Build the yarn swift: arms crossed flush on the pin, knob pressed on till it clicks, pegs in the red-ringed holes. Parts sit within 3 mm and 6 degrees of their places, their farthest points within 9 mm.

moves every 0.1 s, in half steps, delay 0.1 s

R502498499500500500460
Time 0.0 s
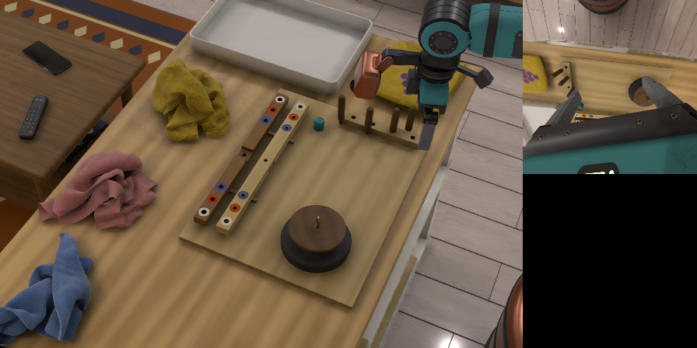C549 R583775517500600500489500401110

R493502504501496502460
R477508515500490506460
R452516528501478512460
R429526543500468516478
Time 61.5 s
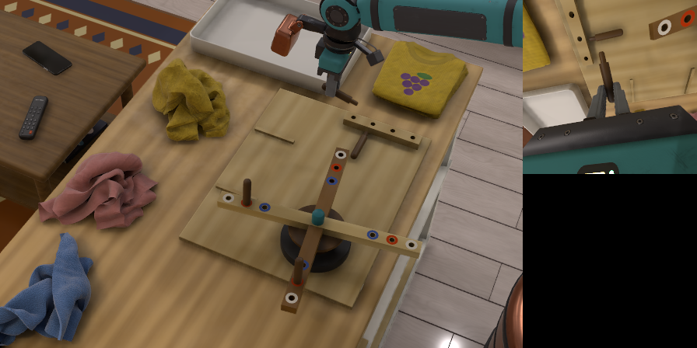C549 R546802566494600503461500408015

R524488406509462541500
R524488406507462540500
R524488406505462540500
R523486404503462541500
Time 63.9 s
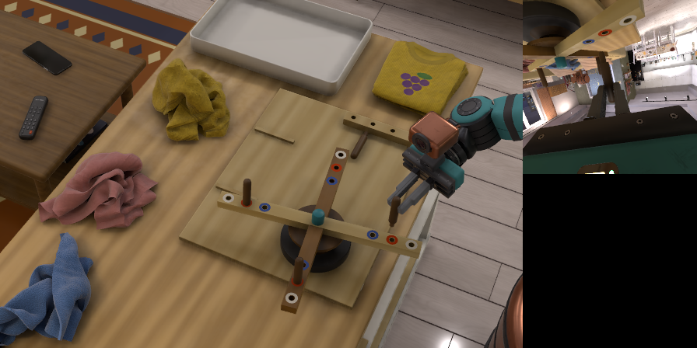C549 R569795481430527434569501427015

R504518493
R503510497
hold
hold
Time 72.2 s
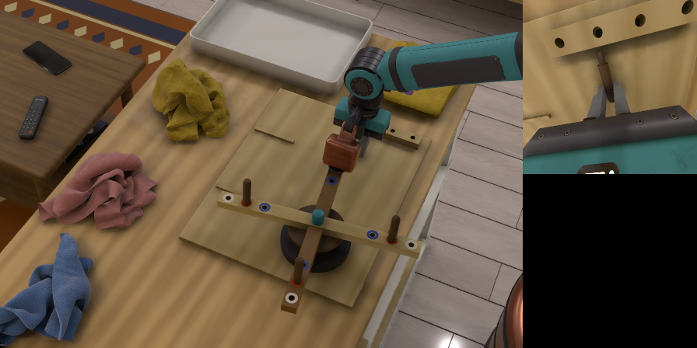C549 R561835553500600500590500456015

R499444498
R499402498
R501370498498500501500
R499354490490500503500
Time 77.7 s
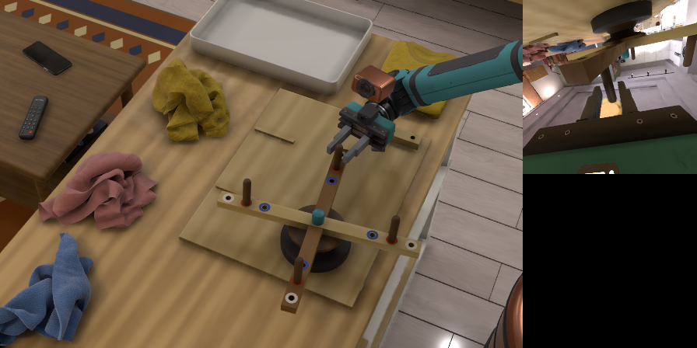C549 R546805524438500422578500438030

R521472523
R536454540
R546440554
R549436557
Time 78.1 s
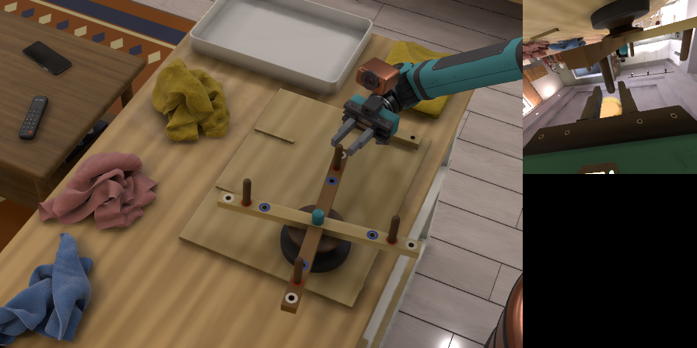C549 R549802528438500422578500438030

R547440556
R537452544
R530462535
R520472521
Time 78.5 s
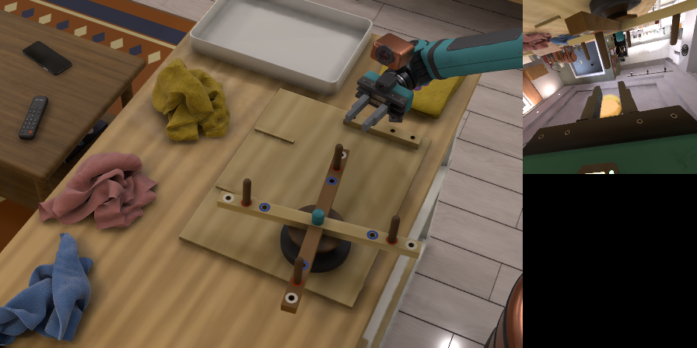C549 R555793536438500422578500438030

R514480515
hold
R505492503
hold
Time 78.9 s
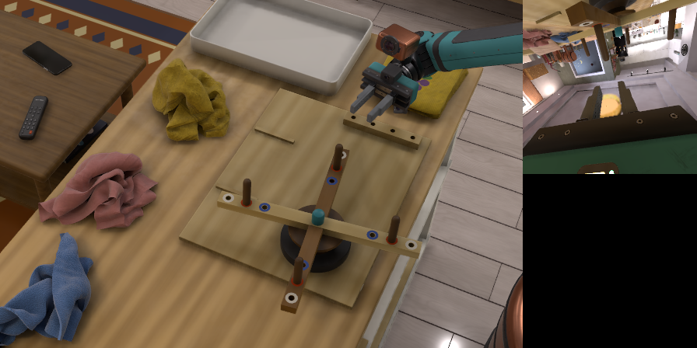C549 R557791539438500422578500438030

hold
hold
hold
hold
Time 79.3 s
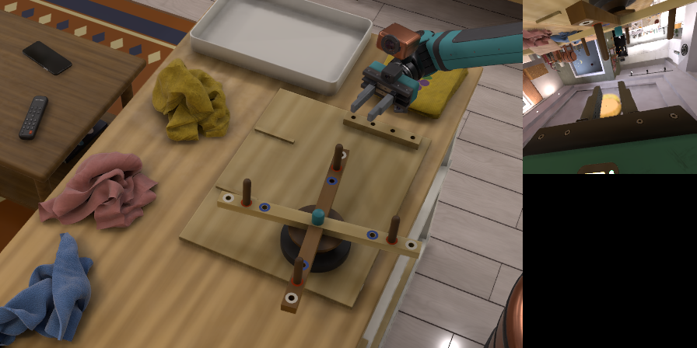C549 R558790539438500422578500438030

hold
hold
hold
hold
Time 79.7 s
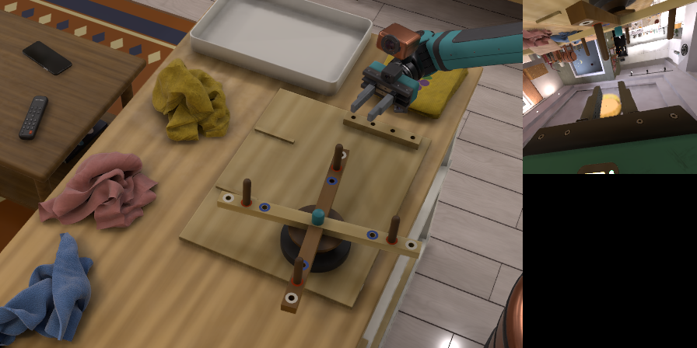C549 R558790539438500422578500438030

done
